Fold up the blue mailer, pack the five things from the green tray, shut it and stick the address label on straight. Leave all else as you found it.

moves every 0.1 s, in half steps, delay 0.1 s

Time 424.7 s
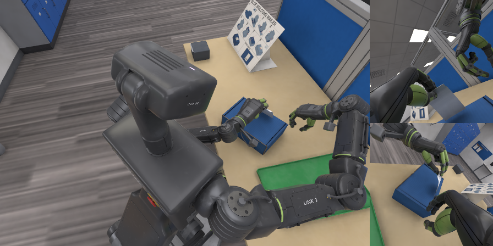C554 R605682371500600500432500574020t515529624i524564625m506564625r490540566l479539560e590643291 L571677393563553556460585465000t515458624i524447625m507448626r490457556l478458551e458699372

L476532481
L476532481e474506495
L478534483
L478534485
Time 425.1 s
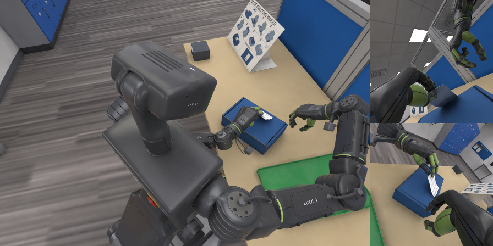C554 R605682371500600500432500574020t515529624i524564625m506564625r490540566l479539560e590643291 L567685389563553556460585465000t515458624i524447625m507448626r490457556l478458551e453700371

L480536483
L480536483
L485528488
L493512495
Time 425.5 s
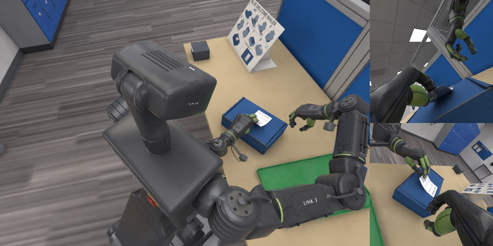C554 R605682371500600500432500574020t515529624i524564625m506564625r490540566l479539560e590643291 L563693385563553556460585465000t515458624i524447625m507448626r490457556l478458551e448701368

hold
hold
hold
R472508529
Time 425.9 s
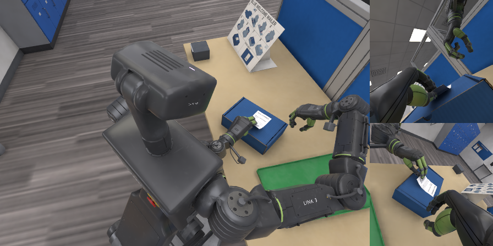C554 R605682371500600500432500574020t515529624i524564625m506564625r490540566l479539560e590643291 L563694385563553556460585465000t515458624i524447625m507448626r490457556l478458551e448701368

R449520558
R437526571
R439524569
R440524567
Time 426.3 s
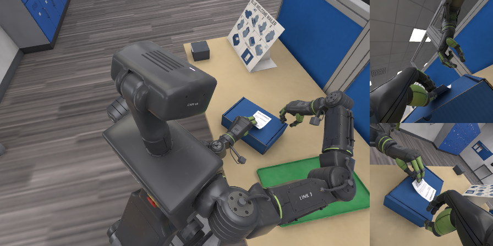C554 R595687383500600500432500574020t515529624i524564625m506564625r490540566l479539560e586646301 L563694385563553556460585465000t515458624i524447625m507448626r490457556l478458551e448701368

R440524563
R447522554e477506544
R457522543e480504532
R475524523 Lt503483493i498507497m498509495
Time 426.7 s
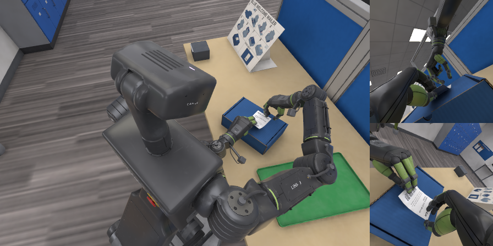C554 R584693396500600499432500574020t515529624i524564625m506564625r490540566l479539560e581648311 L562694385563553556460585465000t515458624i524447625m507448626r490457556l478458551e448701368

R491526507
R500516500
hold
hold
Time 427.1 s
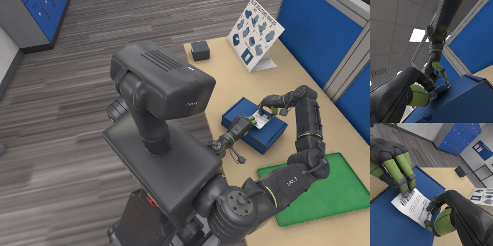C554 R582696398500600500432500574019t515529624i524564625m506563625r490540566l479539560e580649312 L562694385563553556460585465000t516457624i523447625m506447626r490457556l478458551e448701368

Rm500501501 L498496500t502488496i499505498m499507497
L498494500t501496499i500502500m500502499
Rm500502501 Lt500501500i500499500m500499500
Ri500501500 L494494497
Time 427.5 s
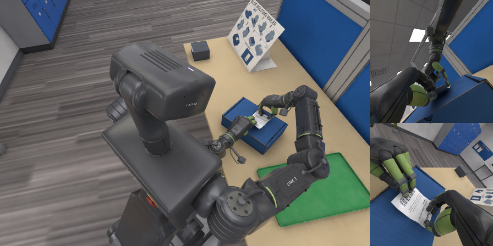C554 R582696399499600500432500574019t515529624i524564625m506563625r490540566l479539560e580649312 L562693385563553556460585465000t515459625i524446625m506447626r490457556l478458551e448701368

L470492482t500502500i500497500m500497500
L443490475t500504500i500495500m500496500
Ri500501501m501503501 L429484504t500517499i500484500m500484499r500500503l500502504e440500513
L429478540t500515499i500488500m500486499r500501504l500501503e435492537
